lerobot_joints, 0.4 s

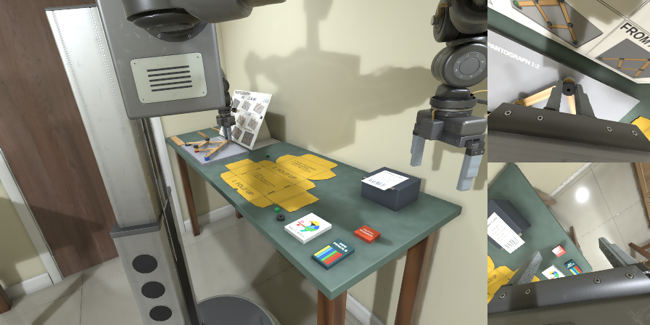R joints 91 25 -107 89 -73 1 154, 552 -212 1000, 0 0 -100, 0 -100 0, 110. L joints -3 93 -67 82 -21 10 -59, 162 729 854, 0 1 -100, 56 -83 0, 23. Torso joints 872. Base. Camera 113 -646 1261, 8 92 -38, 99 -13 -10
{"right_j1.pos": 90.8, "right_j2.pos": 25.5, "right_j3.pos": -107.4, "right_j4.pos": 89.3, "right_j5.pos": -73.0, "right_j6.pos": 1.0, "right_j7.pos": 153.8, "right_grip.pos": 100, "left_j1.pos": -2.5, "left_j2.pos": 92.7, "left_j3.pos": -66.7, "left_j4.pos": 81.9, "left_j5.pos": -20.8, "left_j6.pos": 9.8, "left_j7.pos": -58.9, "left_grip.pos": 21, "t1.pos": 872.1, "forward.pos": 0.0, "left.pos": 0.0, "turn_left.pos": 0.0}

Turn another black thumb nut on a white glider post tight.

{"right_j1.pos": 90.8, "right_j2.pos": 25.5, "right_j3.pos": -107.3, "right_j4.pos": 89.4, "right_j5.pos": -73.0, "right_j6.pos": 1.0, "right_j7.pos": 153.9, "right_grip.pos": 100, "left_j1.pos": -4.6, "left_j2.pos": 92.5, "left_j3.pos": -64.6, "left_j4.pos": 81.4, "left_j5.pos": -21.2, "left_j6.pos": 10.4, "left_j7.pos": -108.3, "left_grip.pos": 0, "t1.pos": 872.1, "forward.pos": 0.0, "left.pos": 0.0, "turn_left.pos": 0.0}
